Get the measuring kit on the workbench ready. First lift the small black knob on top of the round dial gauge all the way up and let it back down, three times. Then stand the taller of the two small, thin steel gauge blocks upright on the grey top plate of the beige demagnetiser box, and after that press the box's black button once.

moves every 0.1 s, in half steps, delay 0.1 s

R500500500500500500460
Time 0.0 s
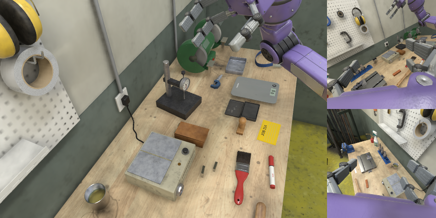C543 R516562363434551445447520582128e584605426 L555596240447507584585510552128e634661174

R500510512503504499460
R498524531505512499460
R497542554507520495500
R499556571511526493460
R500564581513530494460
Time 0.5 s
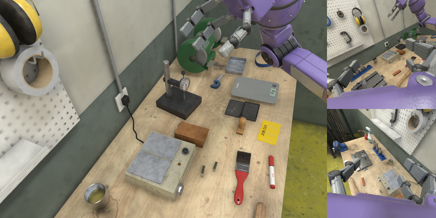C543 R515569371429554455457517589106e586609427 L555596240447507584585510552128e634661174

R501566583513532494460
R501564583514532492500
R502564582514530492500e542528515
R502562582514530492500e560518520
R505562584516532493500e567510520
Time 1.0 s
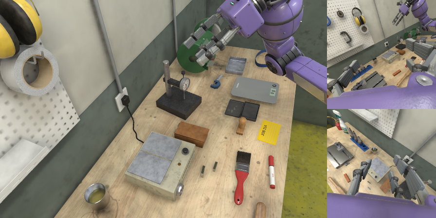C543 R515587394424563484485507599056e593621431 L555596240447507584585510552128e634661174

R505562584515532495500e557516514
R504564583513530494500
R501566583514530492500
R502562582514532492500
R502564582513532494500
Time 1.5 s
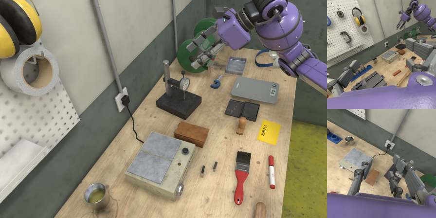C543 R516604418428568515515494599057e608627434 L555596240447507584585510552128e634661174

R502564582513532494500
R500564581513530494500
R497564579513530494500
R494566579513530494500
R492566578513528494500
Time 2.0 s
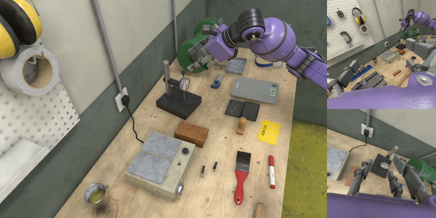C543 R516622440441568543542481589057e616631435 L555596240447507584585510552128e634661174

R488560569509520496500
R485550554
R485538538
R487526523500500500500
R490514510
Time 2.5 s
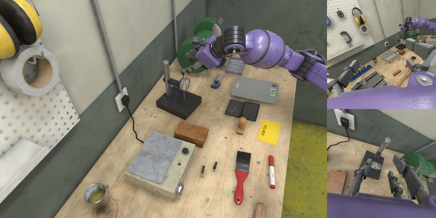C543 R513636456448567553551475582057e619633435 L555596240447507584585510552128e635661174

R494506503
hold
hold
R499502502
R491512508
R481524517
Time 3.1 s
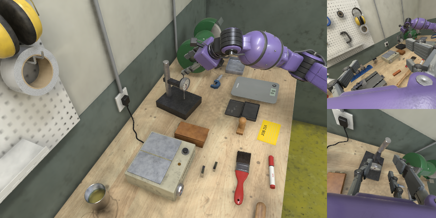C543 R512638457448567553551475582057e619634434 L555596240447507584585510552128e634661175

R473534526
R471538530502500501500
R477530524
R486520513
R494510506
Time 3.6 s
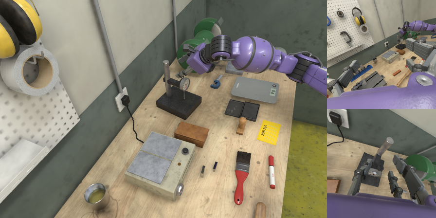C543 R505646464448567554552475582057e616635434 L555596240447507584585510552128e634661174

R498504503
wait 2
R500500500
hold
R500500500500500500460
R500500500500500500460
R500500500500500500460
hold
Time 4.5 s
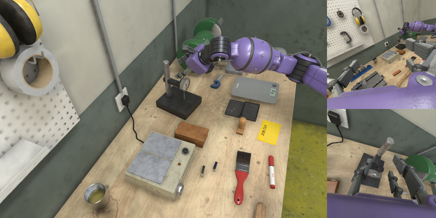C543 R504647464448567554552475582057e616635434 L555596240447507584585510552128e634661175

R500500500500500500463
hold
hold
hold
hold
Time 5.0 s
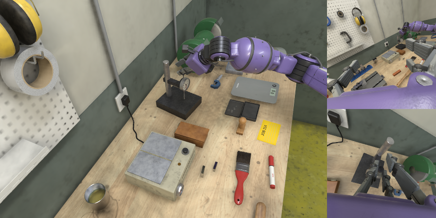C543 R504647464448567554552475582017e616635434 L555596240447507584585510552128e634661175

hold
hold
R500492500
R500482500
R500472500
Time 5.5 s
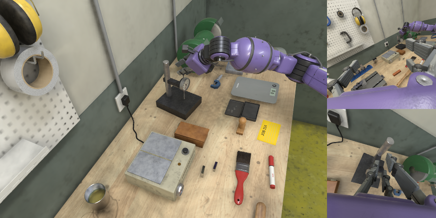C543 R504647464448567554551474582015e615635434 L555596240447507584585510552128e634661175

R500470500
R500472500
R501476498
R501486498
hold
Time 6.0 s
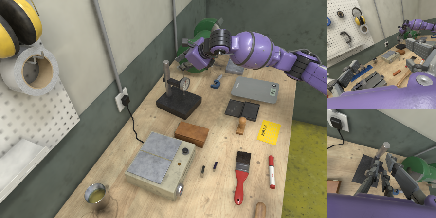C543 R504641464448567553551475582015e614632434 L555596240447507584585510552128e634661174

hold
R501500498
R501510498
R501524498
R501534498
R501532498
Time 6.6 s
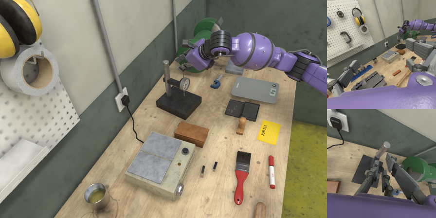C543 R504642464448566554552474582015e615633434 L555596240447507584585510552128e635661175

R501524498
R501516498
R501506498
R501492498
R501480498
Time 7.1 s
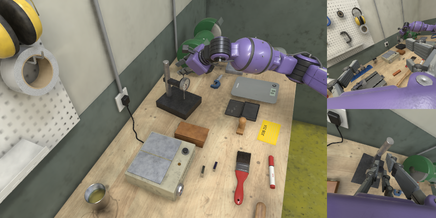C543 R504647464448566554552474582015e616635434 L555596240447507584585510552128e634661175

R501470498
R501468498
R501472498
R501478498
hold
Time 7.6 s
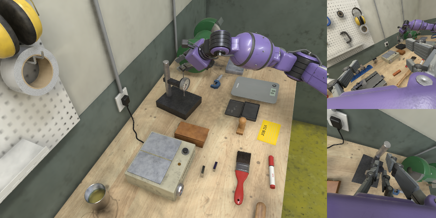C543 R504641464448567553551475582015e614633434 L555596240447507584585510552128e634661174

hold
R501502498
R501510498
R501524498
R501534498
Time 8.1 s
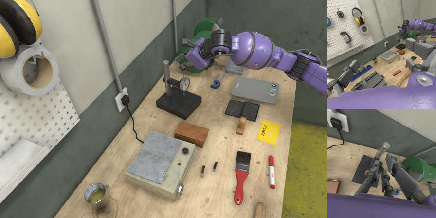C543 R504641464448566554552474582015e614633434 L555596240447507584585510552128e634661174

R500532500
R500524500
R500516500
R500506500
R501492498
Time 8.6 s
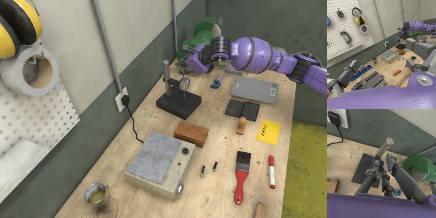C543 R504647464448566554552474582015e616635434 L555596240447507584585510552128e635661175

R501480498
R501470498
R501468498
R501472498
R501478498
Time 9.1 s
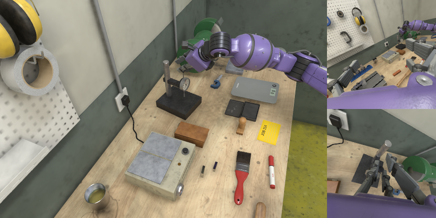C543 R504642464448567553551474582015e615633434 L555596240447507584585510552128e634661174

hold
hold
R501502498
R501512498
R501524498
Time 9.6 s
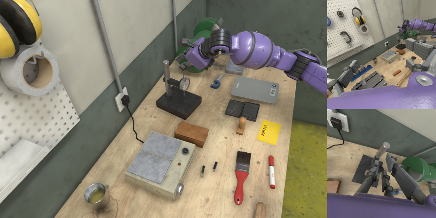C543 R504640464448567553552475582015e614632434 L555596240447507584585510552128e634661174

R500532500
R500530500
R500524500
hold
hold
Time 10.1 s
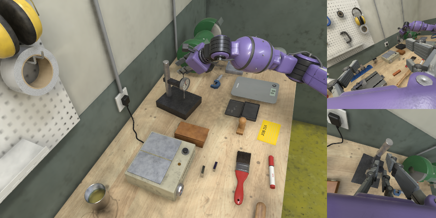C543 R504646464448566554552474582015e616635434 L555596240447507584585510552128e635661175

hold
hold
R498504499500500500540
R498504499500500500540
R498504499498500499540
R500504500498500499540
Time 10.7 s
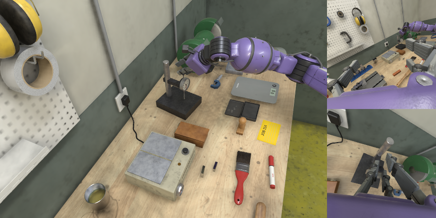C543 R504647464448566554552474582015e616635434 L555596240447507584585510552128e634661175

R500502500500500500538
hold
R500498500
hold
R505494491
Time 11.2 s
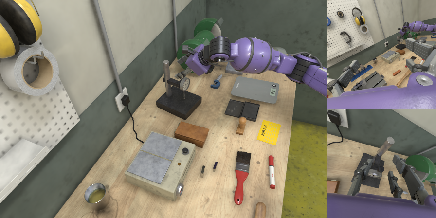C543 R504647464448567554552474582056e616635434 L555596240447507584585510552128e634661175

R517482475
R525476448498498499500
R525480420497494501500
R519492402496490500500
R511506396492484498500e504500500
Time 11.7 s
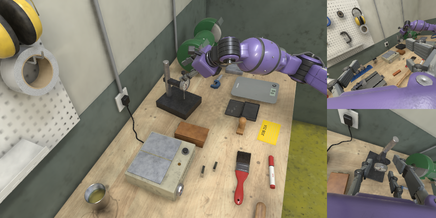C543 R509643450446567551549476584056e618636434 L555596240447507584585510552128e634661174

R504516396489480496500
R501522397488480498500
R499528396489480499500
R497532397489480499500
R497536397488478498500
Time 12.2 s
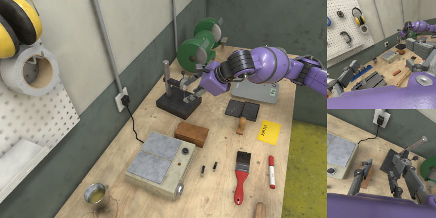C543 R511648422440572535533482593056e618638433 L555596240447507584585510552128e634661174

R497538400488478498500
R501542402489478499500
R504544403489480499500
R506548404488480498500
R509552408488478498500
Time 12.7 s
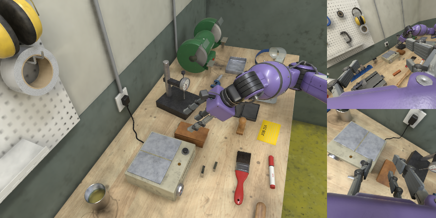C543 R511658397436575518516490598056e614642432 L555596240447507584585510552128e634661174

R514556411489478499500e502522492
R520560417489480499500
R522560430491486500500
R522556450
R515544469
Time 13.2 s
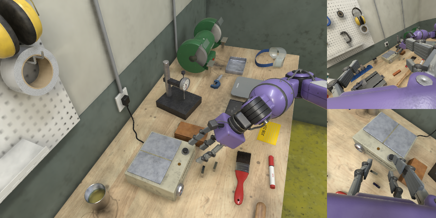C543 R516675373435576499499500600056e615649429 L555596240447507584585510552128e635661174

R508530486
R505516496
R503506499
R500502500
hold
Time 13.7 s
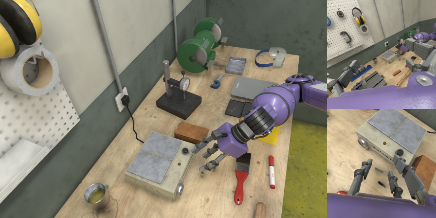C543 R517681370435576499499500600056e616653427 L555596240447507584585510552128e634661174

hold
R500512500
R500526500
R499538502
R499544502e510512494
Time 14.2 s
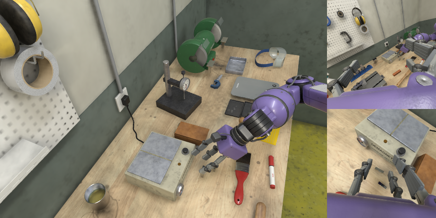C543 R517684370436576499499500600056e617655427 L555596240447507584585510552128e634661175

R500538500
R500534500
R497520501
R497510501
R498504499
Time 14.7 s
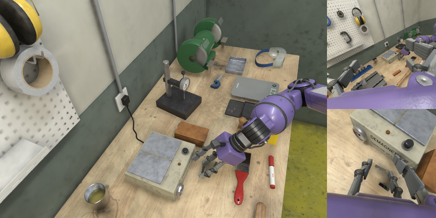C543 R517693370435576499499500600056e620658426 L555596240447507584585510552128e634661174

hold
hold
hold
R497502501501500498474
hold
hold
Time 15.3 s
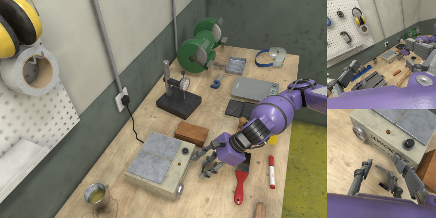C543 R517693370436577500499500600056e619658425 L555596240447507584585510552128e634661174

hold
hold
hold
R502496501
R500486500500500500494
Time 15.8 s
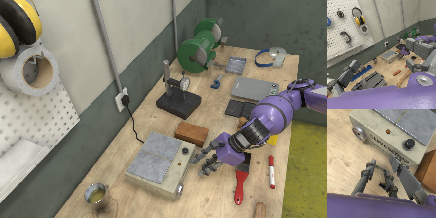C543 R517693370436577500499500600035e619658425 L555596240447507584585510552128e634661174

R499470497
R495450493
R488436489500502500500
R476426486500504500500
R462424483500504500500e423464502
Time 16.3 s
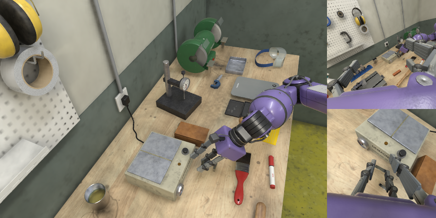C543 R516683369436577500499499600034e614655427 L555596240447507584585510552128e634661174

R445430487500504500500e416458498
R431440495500504500500e419460493
R420452503500504500500
R415462507499504502500
R412474512499504502500
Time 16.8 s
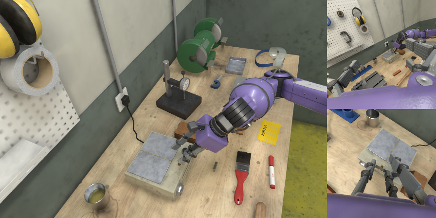C543 R497664367436577503504499600034e592644425 L555596240447507584585510552128e634661174

R410484513499504502500
R409496515501504503500
R412510512501504503500
R431524509
R454532504499502502500
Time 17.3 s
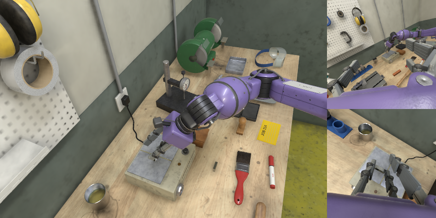C543 R473663370436577505508500600034e576638419 L555596240447507584585510552128e634661174

R478532502
R493524501
hold
hold
R501502498
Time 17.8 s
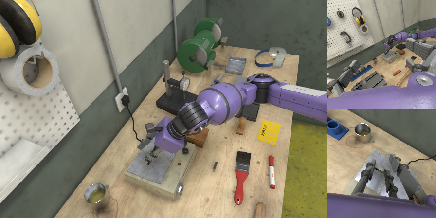C543 R468668371436576506509500600034e573642416 L555596240447507584585510552128e634661174

hold
hold
hold
R502510501
R502518501
R502520501
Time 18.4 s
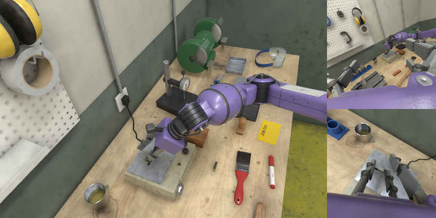C543 R468670370436577506509500600034e573642416 L555596240447507584585510552128e634661174

R500514500
R500508500
R500504500
hold
hold
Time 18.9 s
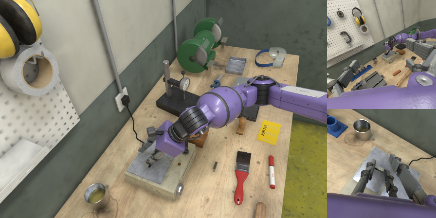C543 R468673371436577506509500600034e574644416 L555596240447507584585510552128e634661174

R501500498500500500521
hold
hold
hold
hold
hold
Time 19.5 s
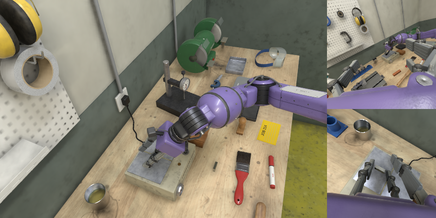C543 R469673370436576506509500600052e574644416 L555596240447507584585510552128e634661174

R502498501
R511484501
R524468502
R545460505
R568460509
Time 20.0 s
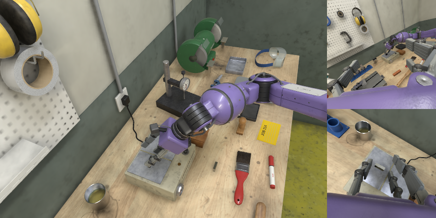C543 R472668371436576506509500600056e576642418 L555596240447507584585510552128e634661174

R580468513501500503500
R583482515
R573496514
R556504511502500501500
R534512508
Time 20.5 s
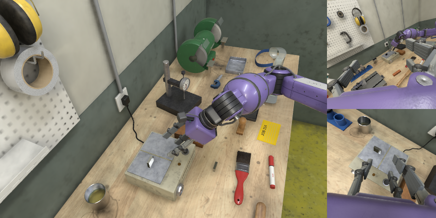C543 R493663374434575506508500600056e590641426 L555596240447507585585510552128e634661174

R520514505500502500500
R510510503
R502504501500500500500
R500500500
hold
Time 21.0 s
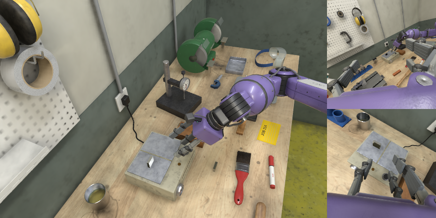C543 R497665375434574506509500600056e596644427 L555596240447507584585510552128e634661174

R500502500
R500514500
R500524500
R500528500
R500526500
R502524501
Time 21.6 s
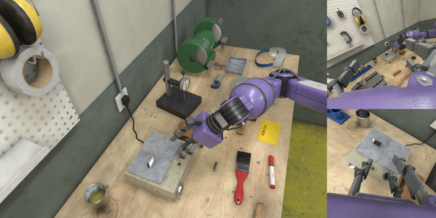C543 R497670375434575506509500600056e597646427 L555596240447507584585510552128e634661174

R502520501
R500514500
R500510500
hold
R500504500
R500492500498500499500
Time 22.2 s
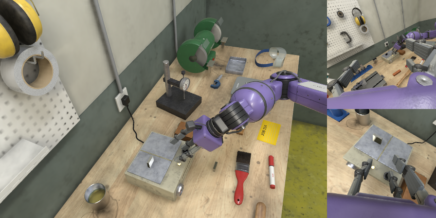C543 R497673375433574506509499600056e599648426 L555596240447507584585510552128e634661174

R500478500
R500466500
R500462500
R500476500
R498492499
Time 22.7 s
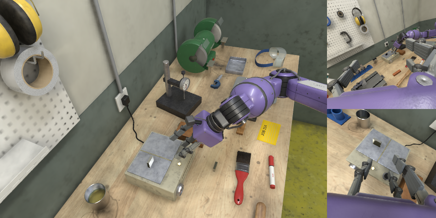C543 R497667375434575506509500600056e597645427 L555596240447507584585510552128e634661174

hold
hold
R505478503500500500540
R514454508500500500540
R535440520500500500540
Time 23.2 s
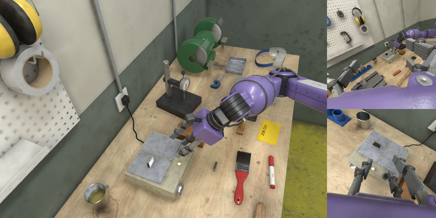C543 R497664375434575506509500600056e597644427 L555596240447507584585510552128e634661174

R554438531500500500540
R566440538500500500540
R571446541500500500537
R570452542
R568454541
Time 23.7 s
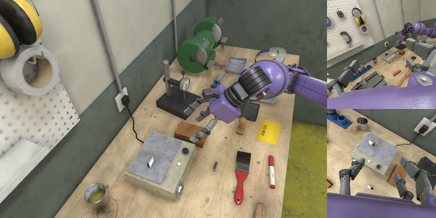C543 R512648384433574505508500600095e607644430 L555596240447507585585510552128e634661174

R556460534
R540470523
R519484511
hold
hold
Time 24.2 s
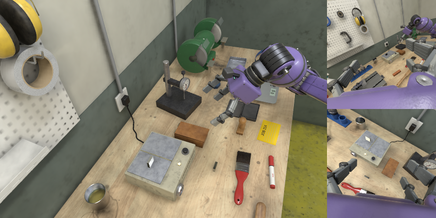C543 R525638391433574505508500600128e615646430 L555596240447507585585510552128e634661174

hold
R502500501
hold
hold
hold
hold
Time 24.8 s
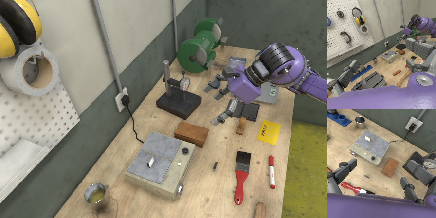C543 R525638391433574506509500600128e615646430 L555596240447507584585510552128e634661174

hold
hold
hold
hold
hold
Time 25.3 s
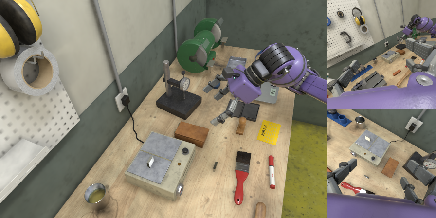C543 R525638391433574506509500600128e615646431 L555596240447507584585510552128e634661174

hold
hold
hold
hold
hold
